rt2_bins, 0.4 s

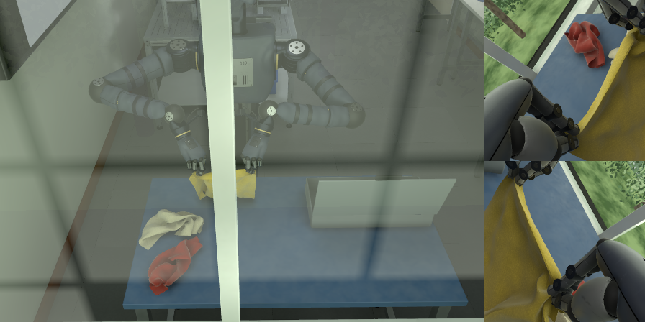R 456 -124 195, 0 0 -100, 74 67 -1, 0, tips 16 41 124, 26 47 124, 8 49 125, -10 43 56, -22 42 51. L 457 59 204, 0 -1 -100, -88 47 0, 0, tips 15 -37 125, 24 -47 125, 5 -45 124, -10 -43 56, -22 -42 51. Base. Camera 1815 107 1272, -80 -4 -60, -4 100 -2

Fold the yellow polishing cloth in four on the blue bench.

0 161 158 156 128 128 122 254 128 128 128 128 128 128 128 128 128 128 128 128 128 128 128 157 157 153 128 129 131 255 128 128 128 128 128 128 128 128 128 128 128 128 128 128 128 128 128 128
